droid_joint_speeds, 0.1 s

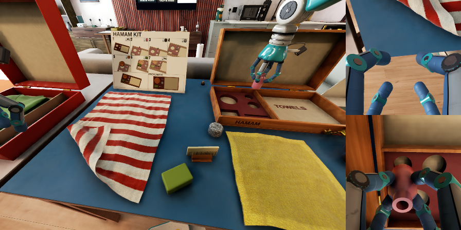R joints 82 64 -114 64 -62 56 71, 522 -492 117, 0 -1 -100, -42 91 -1, 30, tips 0 -23 122, 21 0 123, 0 20 123, -21 0 123. L joints 108 61 -127 125 -89 46 4, 358 252 169, 0 0 -100, 30 -95 0, 46, tips 0 30 123, 30 0 123, 0 -29 123, -29 0 123. Torso joints 488. Base. Head -14 42. Camera 158 -20 328, 72 -18 -67, -24 -97 0

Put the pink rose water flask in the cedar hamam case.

[-0.11, -0.09, 0.01, -0.08, 0.00, -0.08, -0.01, 0.88, 0.000, 0.000, 0.000, -0.002, -0.010, 0.001, 0.000, 0.000, 0.000, 0.002, -0.010, 0.001, 0.00, 0.00, 0.00, 0.00, 0.00, 0.00, 0.00, 0.64, 0.000, 0.000, 0.000, 0.000, 0.000, 0.000, 0.000, 0.000, 0.000, 0.000, 0.000, 0.000, 0.000, 0.000, 0.000, 0.00, 0.00, 0.00]
